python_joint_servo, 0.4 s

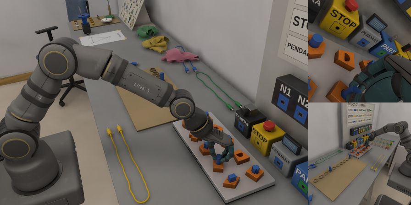R joints 4 33 -19 91 0 21 16, 576 -190 61, -1 0 -100, 83 -55 0, 7, tips 13 29 105, 20 48 106, 5 49 106. Torso joints 525. Base. Camera 248 -642 635, 25 79 -56, 93 -35 -7
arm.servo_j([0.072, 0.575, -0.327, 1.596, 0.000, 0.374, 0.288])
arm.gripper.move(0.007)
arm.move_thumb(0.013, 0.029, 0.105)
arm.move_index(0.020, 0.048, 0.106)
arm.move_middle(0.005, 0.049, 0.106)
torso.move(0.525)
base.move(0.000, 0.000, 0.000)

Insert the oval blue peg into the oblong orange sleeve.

arm.servo_j([0.071, 0.592, -0.326, 1.605, 0.002, 0.350, 0.292])
arm.gripper.move(0.000)
arm.move_thumb(0.015, 0.041, 0.101)
arm.move_index(0.019, 0.041, 0.103)
arm.move_middle(0.005, 0.044, 0.103)
